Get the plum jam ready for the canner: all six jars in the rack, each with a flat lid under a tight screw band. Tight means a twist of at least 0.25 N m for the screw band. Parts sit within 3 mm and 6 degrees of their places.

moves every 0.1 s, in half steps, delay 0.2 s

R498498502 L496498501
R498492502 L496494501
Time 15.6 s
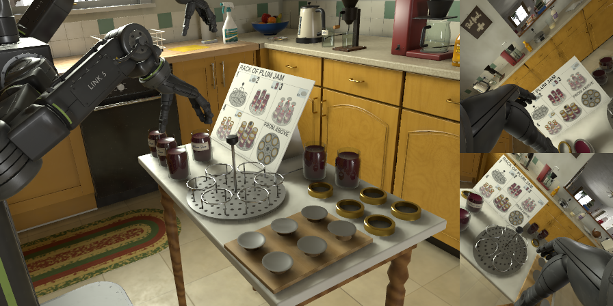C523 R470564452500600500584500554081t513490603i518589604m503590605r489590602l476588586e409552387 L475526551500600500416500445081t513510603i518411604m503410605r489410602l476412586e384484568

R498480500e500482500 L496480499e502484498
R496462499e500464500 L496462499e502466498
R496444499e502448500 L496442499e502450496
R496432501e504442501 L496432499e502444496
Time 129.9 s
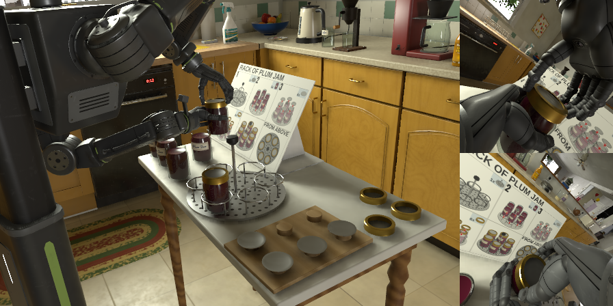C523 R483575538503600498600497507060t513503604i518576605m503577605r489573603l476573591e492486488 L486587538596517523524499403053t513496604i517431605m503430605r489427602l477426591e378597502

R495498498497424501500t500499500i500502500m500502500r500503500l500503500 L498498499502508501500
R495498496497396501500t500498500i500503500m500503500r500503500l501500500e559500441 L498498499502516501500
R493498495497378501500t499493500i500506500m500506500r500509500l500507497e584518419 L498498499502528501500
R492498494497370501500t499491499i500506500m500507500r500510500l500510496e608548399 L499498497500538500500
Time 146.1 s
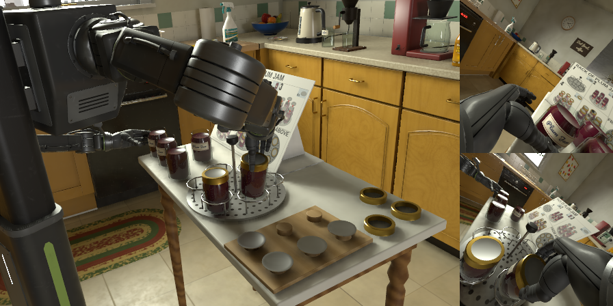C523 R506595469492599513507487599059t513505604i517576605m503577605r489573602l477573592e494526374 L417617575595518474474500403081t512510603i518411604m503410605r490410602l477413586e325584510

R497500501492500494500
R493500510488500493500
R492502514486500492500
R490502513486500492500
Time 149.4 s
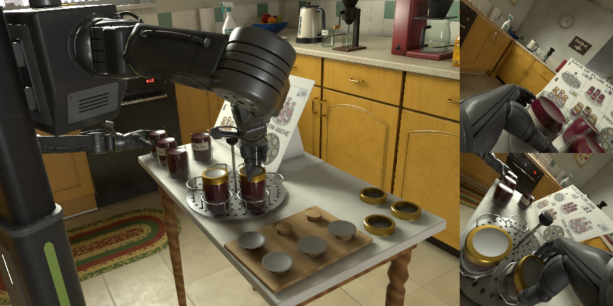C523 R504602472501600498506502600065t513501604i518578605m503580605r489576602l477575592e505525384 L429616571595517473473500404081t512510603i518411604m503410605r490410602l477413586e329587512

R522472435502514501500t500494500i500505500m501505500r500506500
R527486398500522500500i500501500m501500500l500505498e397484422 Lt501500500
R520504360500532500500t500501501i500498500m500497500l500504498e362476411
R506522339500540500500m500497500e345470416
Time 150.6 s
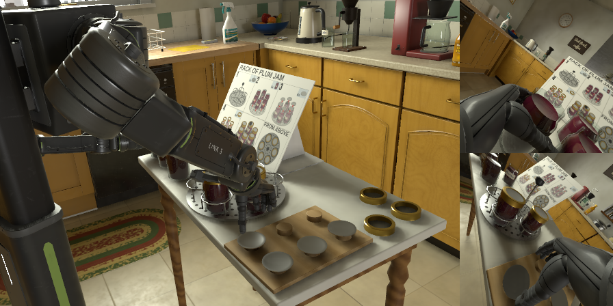C523 R503611430500600501543500590076t513495604i518583605m503584605r489584602l477582589e463521360 L432616570595518473472500404081t513511603i518411604m503410605r490410602l477413586e331587513

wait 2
Lt500499500
Lt500500499
R499500502 Lt500501499
R501502503 L501502503t500501499
Lt500502499
Lt500502499
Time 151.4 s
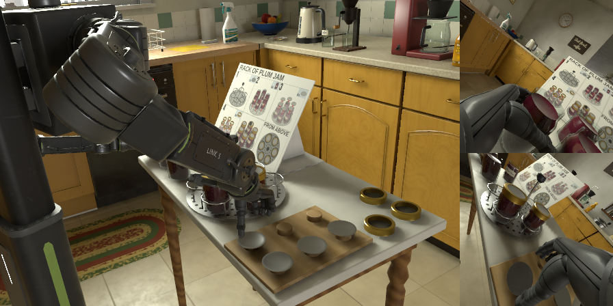C523 R502612429499600500544500590076t513495604i518583605m503584605r489584602l477582589e463522360 L432616570595517473472500404081t512512602i518411604m503410605r490410602l477413586e331588513

R500500500
hold
hold
hold
Re525480507
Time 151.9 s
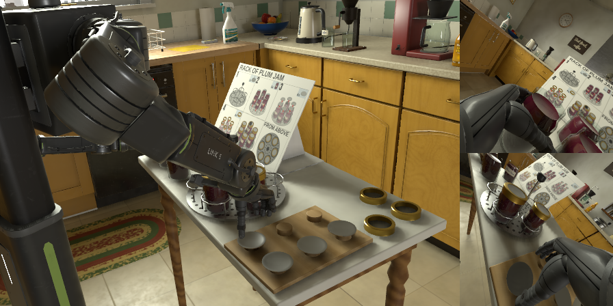C523 R503613429499600500544500590076t513495604i518583605m503584605r489584602l477582589e463522360 L432616570595517473472500404081t512515601i518411604m503410605r490410602l477413586e331588513

Re545464511
Re557452514
Re557458519
Re549464517
Re541470516
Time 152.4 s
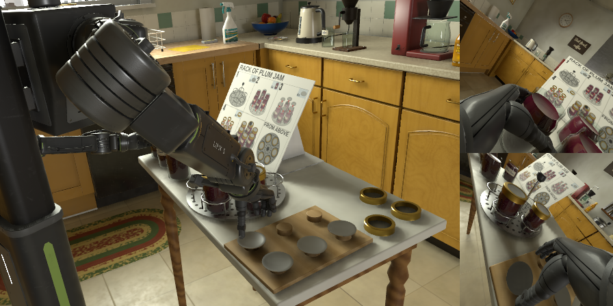C523 R503613429500600500544500590076t513495604i518583605m503584605r489584602l477582589e468518361 L432616570595517473472500404081t512514601i518411604m503410605r490410602l477413586e331588513

Re537476516
Re531478514
R497500501e529478513
Re530482516
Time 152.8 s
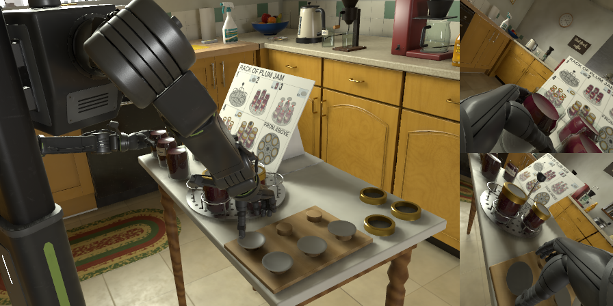C523 R503613429500600500544500590076t513495604i518583605m503584605r489584602l477582589e475513363 L432616570595517473472500404081t512515600i518411604m503410605r490410602l477413586e331588513

Re532480516
Re535480520
Re537476521
Re544476528
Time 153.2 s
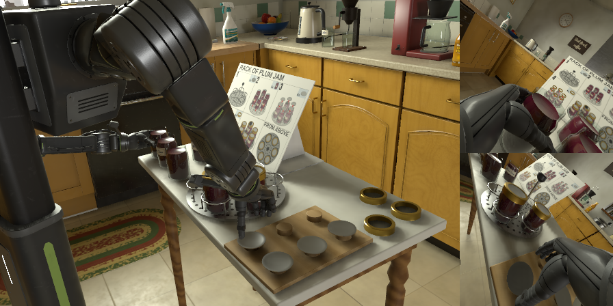C523 R503613429500600500544500590076t513495604i518583605m503584605r489584602l477582589e479510366 L432616570595517473472500404081t512515600i518411604m503410605r490410602l477413586e331588513

R497506501e548480530 Lt500496503i500509502m500504500r500504500l500503502
R499524502e546504525 Lt500495503i500510501m500505500r500505500l500504502
R499542502e543528521 Li500508501m500505500r500505500l500504502
R500554500e537546516 Lt500498501i500505500m500505500r500504500l500503501
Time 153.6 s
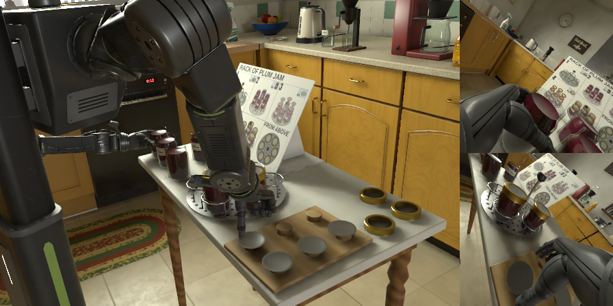C523 R503613429500600500544500590076t513495604i518583605m503584605r489584602l477582589e486506370 L432616570595517473473500404081t512514601i518413604m503411605r490411602l477413587e331588513

R498556499 Li500505500m500505500r500505500l500501500
R498548499499498497500 Lt500501500i500505500m500505500r500505500l500501501
R498536499 Li500505500m500505500r500505500l500505503
R498522499 Li501500500m500505500r500505500l500511503
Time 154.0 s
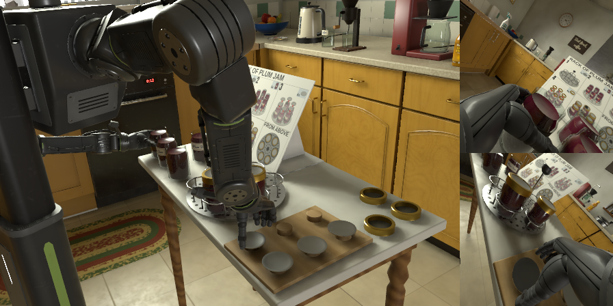C523 R503620429500600500544500590076t513495604i518583605m503584605r489584602l477582589e492511372 L432616570595518473472500404076t513509604i518423605m503418605r490417602l477418589e331588513

R498510499500500500500 Li500499500m500505500r500505500l500502501
Li500499500m500505500r500505500l500501501
Lm500505500r499505500
Lm500505500r499500500
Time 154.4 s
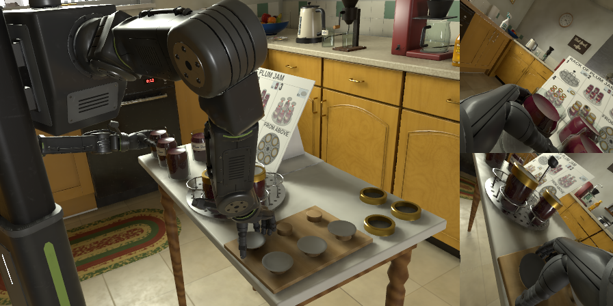C523 R503625429500600500544500590076t513495604i518583605m503584605r489584602l477582589e494515374 L432616570595518473472500404073t513510603i518425605m504424605r490424602l477424591e331588513

Lt500483503i500507500m500503499r500501500l500502501
Lt501464503i499516499m500507499r500504500l500502501
Lt502449497i499524497m500512498r500506500l500503501
Lt502453495i499524496m500515497r500508500l500505501
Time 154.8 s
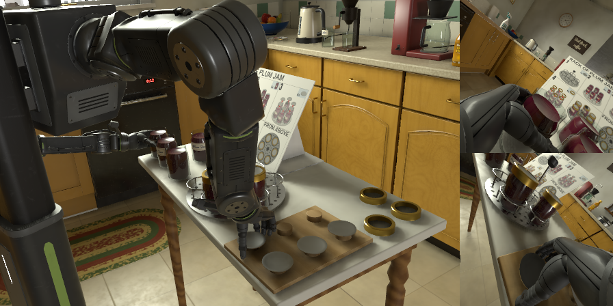C523 R503625429500600500544500590076t513495604i518583605m503584605r489584602l477582589e494515374 L432616570595517473472500404069t513508604i518426605m504428605r489425602l477424591e331588513

Rt500501500i500498500m500499500r501499500l500498501
R500500500t500507500i500493500m500493500r501494500l500494503 Lt500458494
R502500501t500512500i500488500m500488500r500489500l500489503 Ll501505501
Rt500512500i500488500m500488500r500489500l500490502
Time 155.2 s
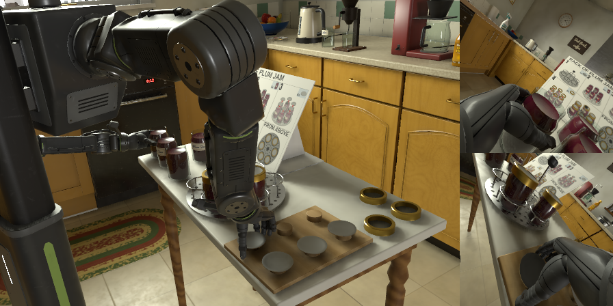C523 R503625429500600500544500590076t513495604i518583605m503584605r489584602l477582589e494515374 L432616570595518473472500404057t514498606i517428605m503427605r489426602l477425591e331588513

R501500503t500510500i500495500m500493500r500490500
Rt500499500m500495500r500495500
Rt500502500i500498500m500500499r500495500l500498500 Lt498459494l501505501
Ri500497500m500501500
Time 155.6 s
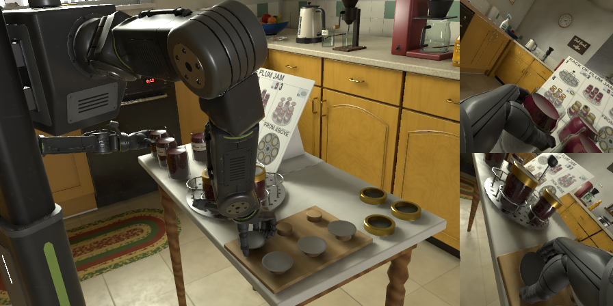C523 R503625429500600500544500590052t513506605i518571605m503571605r490571602l477570592e495515374 L432616570595517473472500404057t514497605i517428605m503427605r489426602l477425591e331588513

Rm500501500r500497500
Rt500503500i500497500l500499500
hold
hold
R499484502 L499480502t497459494l501506501
